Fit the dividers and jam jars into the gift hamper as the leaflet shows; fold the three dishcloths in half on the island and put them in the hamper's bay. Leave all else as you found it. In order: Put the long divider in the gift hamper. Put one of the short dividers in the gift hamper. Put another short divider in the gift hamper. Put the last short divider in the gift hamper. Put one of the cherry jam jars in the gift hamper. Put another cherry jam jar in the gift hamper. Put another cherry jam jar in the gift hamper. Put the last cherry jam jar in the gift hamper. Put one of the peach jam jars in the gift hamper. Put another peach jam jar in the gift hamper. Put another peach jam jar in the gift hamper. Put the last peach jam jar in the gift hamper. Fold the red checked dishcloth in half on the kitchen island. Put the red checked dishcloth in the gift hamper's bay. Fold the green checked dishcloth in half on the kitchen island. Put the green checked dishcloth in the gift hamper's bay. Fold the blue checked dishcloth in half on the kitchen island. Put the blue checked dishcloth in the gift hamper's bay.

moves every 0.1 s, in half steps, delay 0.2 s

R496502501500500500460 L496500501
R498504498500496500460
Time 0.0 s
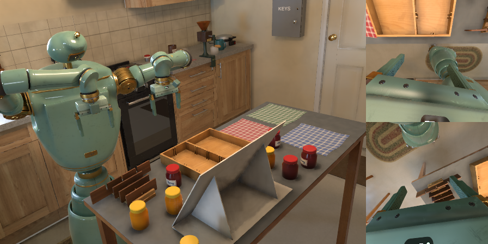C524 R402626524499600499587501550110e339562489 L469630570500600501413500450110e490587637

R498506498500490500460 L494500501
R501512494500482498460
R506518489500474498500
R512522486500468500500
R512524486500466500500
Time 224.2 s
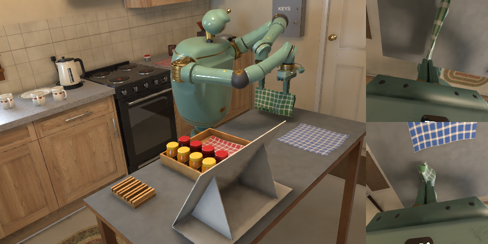C524 R616640623500600500428500431002e554607596 L591641650500600501428501431002e630562707

R476474463 L475474465
R474478463 L473478466
R472482464 L471482466
R470486462e466482463 L468488464
R468492462e466484463 L466494465
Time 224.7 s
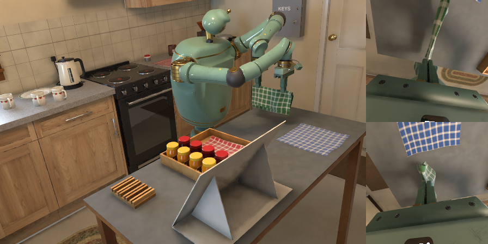C524 R610634615499600500428500431002e547602587 L585635642500600501428501431002e624558698

R466496463 L466498465
R466498461 L466500465
R466500461 L464500463
R466500463 L464500463
R464500461498500500500 L464500465
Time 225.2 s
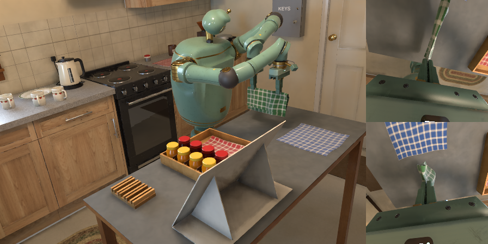C524 R601633605499600500428500431002e538600578 L577635632500600501428501431002e616558688

R466500461 L464500465
R466500463 L464500465
R466500465 L466500465
R473500472 L474500474
R483500480e474492486 L481500483
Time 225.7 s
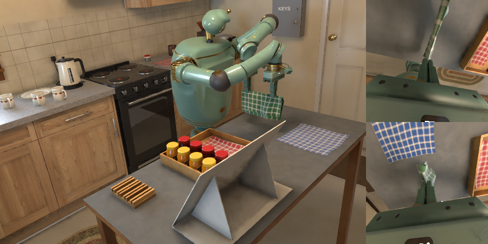C524 R592633595499600500428499431002e528600571 L568635622500600501428501431002e608559678

R492500489 L491498493498500502500
hold
L500500502
hold
hold
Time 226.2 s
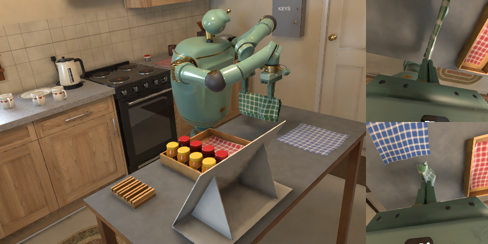C524 R590633593499600500428499431002e525599569 L565634620500600500428500431002e606560676

hold
hold
hold
hold
hold
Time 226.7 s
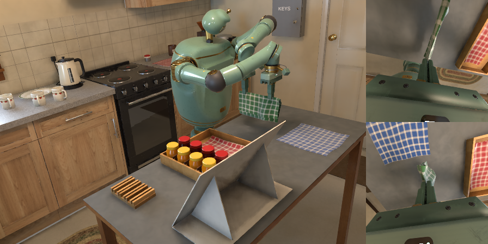C524 R590633592499600500428499431002e525599569 L565634620500600500428500431002e606560676

hold
hold
hold
hold
hold
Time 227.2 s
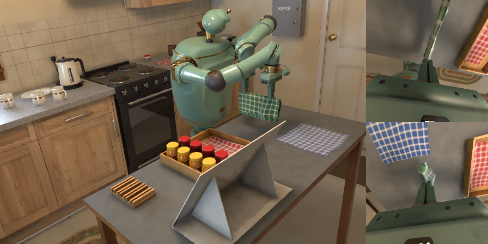C524 R590633592499600500428499431002e525599569 L565634620500600500428500431002e606560676

hold
hold
hold
hold
hold
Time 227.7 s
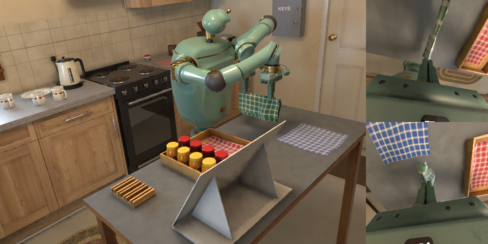C524 R590633592499600500428499431002e525599569 L565634620500600500428500431002e606560676

hold
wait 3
B500499500
B499494500
B499486500
B498478501
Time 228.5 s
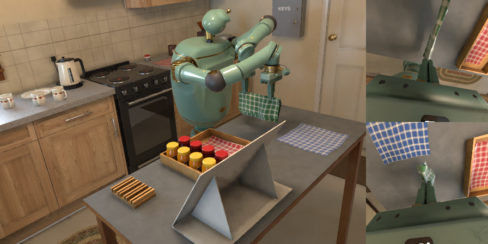C524 R590633592499600500428499431002e524599569 L565634619499600500428499431002e605560676

B497470501
B496462501
B496456501
B496452502
B496448502
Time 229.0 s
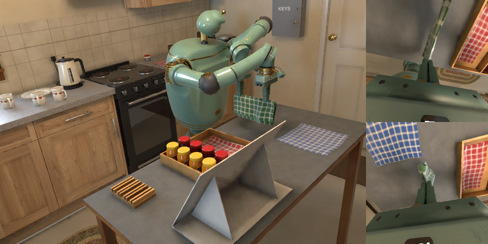C524 R579633582499600499428499430002e512599557 L554634610499600500428499431002e593560664

B495446501
B495445501
B495445501
B495448501
B495452502
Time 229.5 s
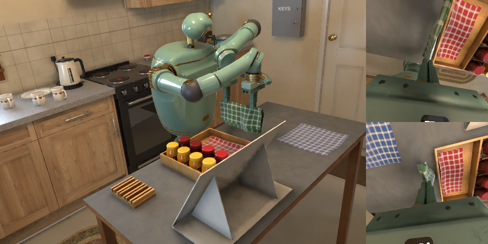C524 R557633561499600500429499430002e493599537 L532634588500600500428500430002e573560645

B496456502
B496462501
B497468500
B498477500
B499485501
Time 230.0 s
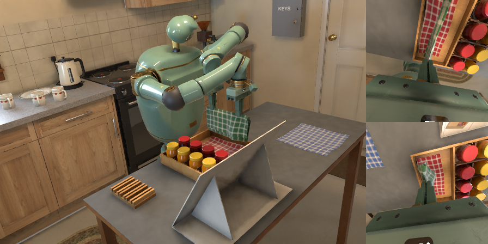C524 R543634547499600500429499430002e478599522 L518635574500600500429500430002e557560630

hold
hold
hold
hold
R496502499 L496502499
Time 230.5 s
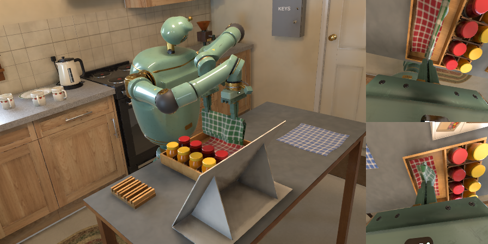C524 R540633544499600500429499430002e475599519 L515635571500600500429500430002e555560628

R493504497 L493504497
R489508494 L489508496
R484510490500502500500 L487510492500502500500
R482512491 L484512490
R484512490 L484514490
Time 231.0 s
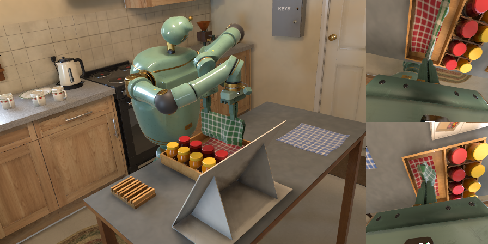C524 R538635542499600500429499430002e473601518 L513636569499600500429500430002e553561626

R484514490500502498500 L484514490
R484514490 L484514490500502500500
R484514490 L484514490
R487514492 L486514490
R489516492 L489516492
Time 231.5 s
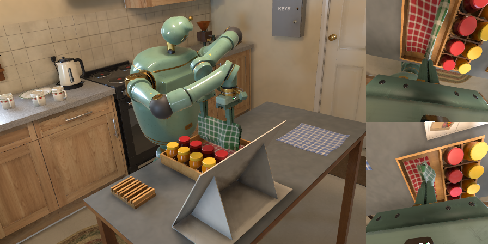C524 R534639540500600500428500431002e468604516 L509640567500600501428500431002e550564622

R489516492 L491516491e498520486
R491514493 L491512495e504522489
R495510497 L493508497e505518493
R498504498 Le503512495
hold
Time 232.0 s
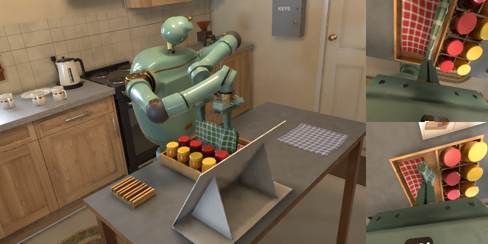C524 R531643538500600500428500431002e465607515 L507643565500600500428500431002e550568619

hold
hold
hold
hold
hold
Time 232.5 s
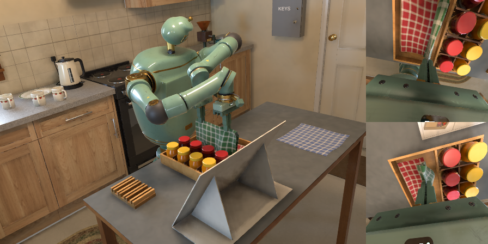C524 R531643538500600500428500431002e465607515 L507644565500600500428500431002e550569619

hold
hold
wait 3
R498500498 L498502498
R493502495 L493504495
R488504488 L488506490500500498500
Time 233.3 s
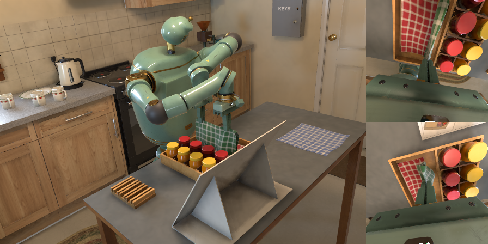C524 R531643538500600500428500431002e465607515 L507644564500600500428500431002e550569619

R485508484 L486506486
R486510486502502500500 L485508484
R488510488 L488510488e494520487
R495510495500500500500 L495512495e507524493
R503512504 L503512504e514518500
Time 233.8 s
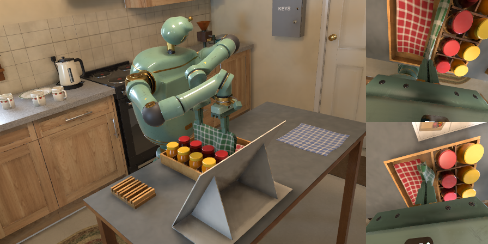C524 R528645534500600501427500431002e461609513 L504646561500600500428501431002e546572615

R510516511 L510514511e514512502
R512514512 L512516512e517506507
R512514514 L512516514e517506507
R514514514 L512514514
R514516514 L514514514
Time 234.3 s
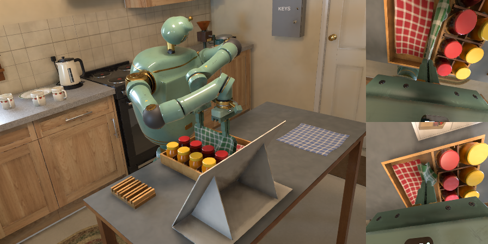C524 R530649536500600500427500431002e463612515 L506650563500600500428500431002e550575616

R515516516 L515516516
R513516516 L515516516
R514514514 L512514514
R514514514 L514514514
R512514514 L514516514
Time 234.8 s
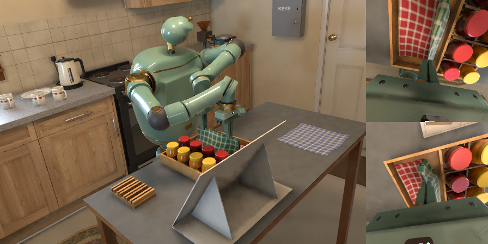C524 R534653539500600500427500431002e467615517 L509654566500600500428500431002e555577618

R513516516 L515516516
R515516516 L515514516
R514514514 L514514514
R514514514 L512516514
R512516514 L512516514
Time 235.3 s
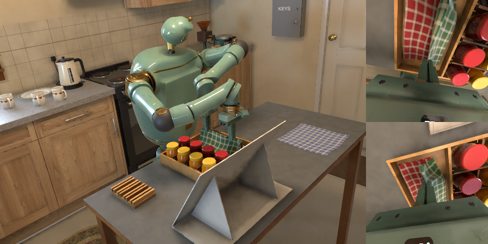C524 R537657543500600500427500431002e471618519 L513658570500600500428500431002e559578620

R512516514 L514516514
R512514514e514520514 L514516514
R514514514e514520514 L512514514
R514516514 L512514514
R512516514 L514516514
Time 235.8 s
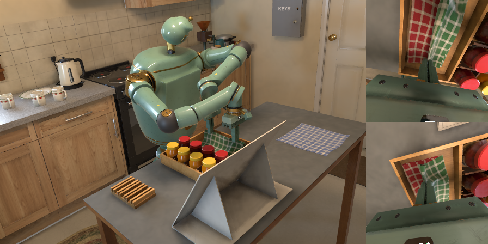C524 R542662547500600500428500431002e475622522 L517663574500600500428500431002e563580622

R512516514 L514518514
R512518514 L512518514
R512518512 L512516512
R512516514 L512516512
R512516512 L512518512
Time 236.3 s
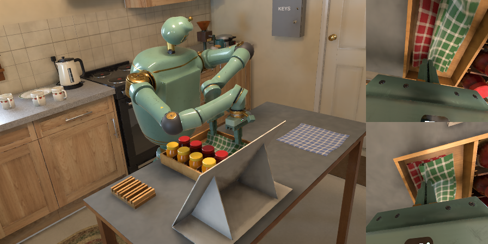C524 R545666550500600500427500431002e478625525 L520667577500600500428500431002e566582624

R512516512 L512518512
R510512511 L510512511
R505508507 L507508507
L503504504
hold
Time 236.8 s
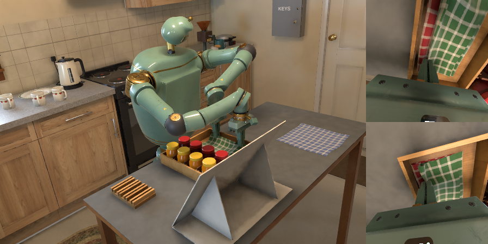C524 R548670553500600500427500431002e481628528 L523672579500600500428500431002e569585626

R500500500
hold
hold
R500498502 L500498502
R501498504
R503498506 L503498504
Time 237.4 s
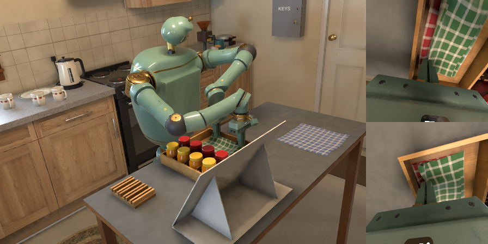C524 R548671553500600500427500431002e481628528 L524672580500600500428500431002e569585626

R505498505 L505498505
R505498505 L505498507
R505498505 L505498507
hold
R503498504 L503498504
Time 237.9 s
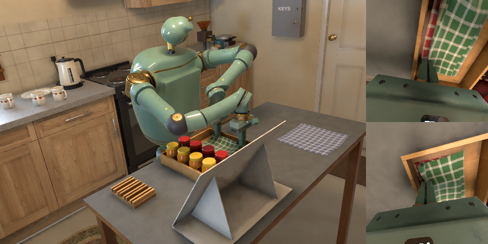C524 R549671554500600500427500431002e482628529 L525672581500600500428500431002e570584627

hold
hold
hold
R498496500500500500514 L498496500500500500514
R498492500 L498494500
R498490498 L498490498
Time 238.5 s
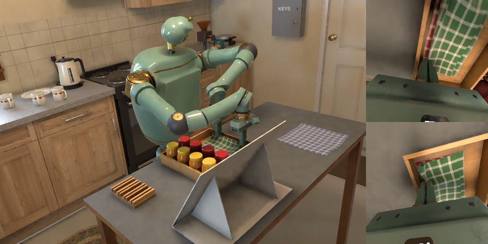C524 R550671555500600500427500431002e483628529 L525672581500600500428500431002e570584628

R498488498 L498488498
R498484498 L498484498
R498482500 L496482501
R498484500 L496484501
R496486499 L498488498
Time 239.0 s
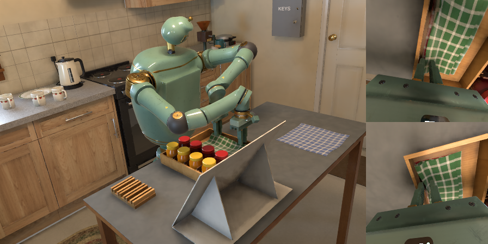C524 R549668554500600500427500431016e483625528 L525669581500600500428500431016e570582628

R498490498 L498490498
R498494500
hold
R500498500 L500498502
hold
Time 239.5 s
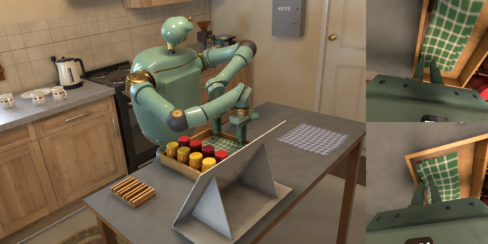C524 R549665554500600500428500431016e483624528 L524666581500600500428500431016e569580628

hold
R495502497 L493502497
R490506489 L487506492
R483510480 L480510485
R478514475 L473514480
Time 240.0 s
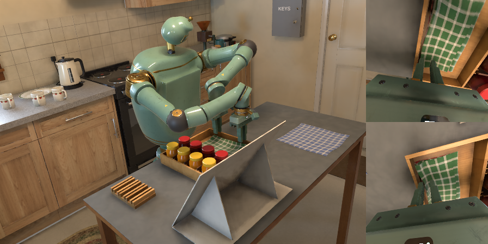C524 R549665553500600500427500431016e482624527 L524666580500600500428500431016e568581627

R477518471 L470518478
R478520475 L473520480
R481526481 L477526483498500500500
R485530484 L484530486
R490526489 L491526491
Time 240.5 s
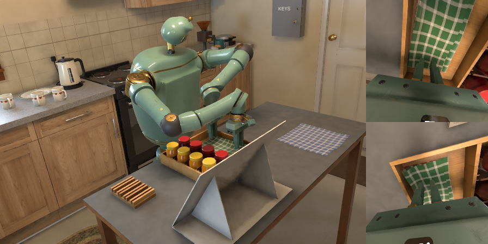C524 R543671546500600500427500431016e475628524 L517672575500600500428500431016e563585620

R493518495 L493518495
R496510499 L496508499
hold
L500500500
hold
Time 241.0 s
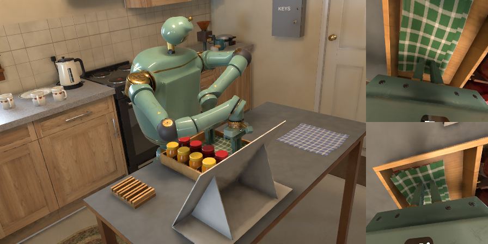C524 R541675545500600500428500431016e472631524 L515676573500600500428500431016e561588618

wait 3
R500502500 L500500500
L500502500
hold
R498502502
L498500502
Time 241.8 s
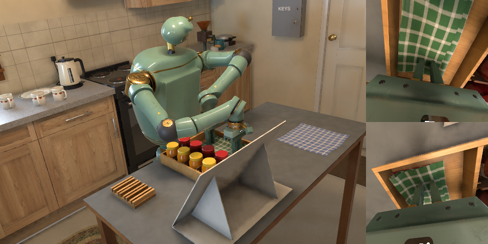C524 R541676545500600500427500431016e472631524 L515677573500600500428500431016e561589618

hold
R500500500
L500500500
hold
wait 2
R498500500 L498500500
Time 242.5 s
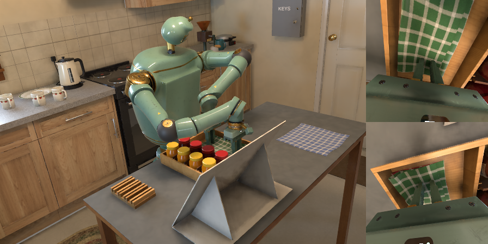C524 R541676545500600500428500431016e472631524 L515677573500600500428500431016e561589618

hold
R498502498 L496502499
R495502497 L495502497
R493502495 L495500495
R493502493 L493500495
R491502493 L491502493
R491502493 L491502491
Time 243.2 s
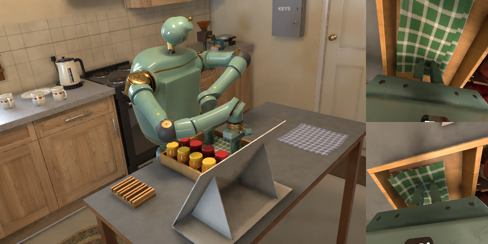C524 R540677544500600500427500431016e471632524 L514677572500600500428500431016e560589617

R491502493 L491500491
R493500491 L491502493
R493500493 L493502495
R493502495 L495500497
L495500497
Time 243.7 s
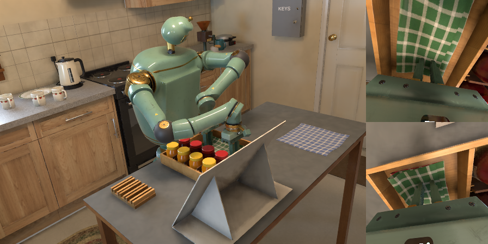C524 R538677542500600500428500431016e469632522 L512678570500600500428500431016e558590616

R498500498
hold
hold
hold
R498496500500500500494 L500496500500500500494
R498488502 L500490500
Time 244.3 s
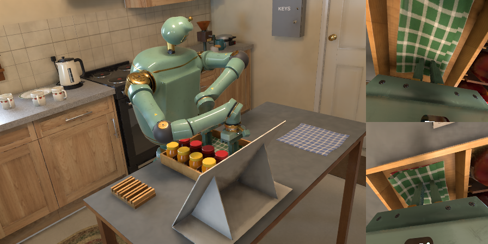C524 R538677541500600500428500431016e468632522 L511678570500600500428500431016e557590615

R501478504500500500497 L502480502500500500497
R503472506 L503472506
R505472507 L505472509
R508474511 L508476511
R513478516 L512480512
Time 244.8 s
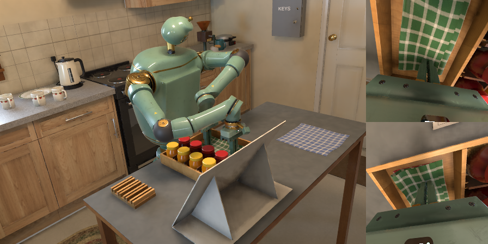C524 R538673542500600500427500431004e470628521 L512673570500600500428500431004e559587617

R517482520 L517482516
R519486521 L519484519
R519488521 L519488519
R522492523 L519494521
R522498523 L519498521
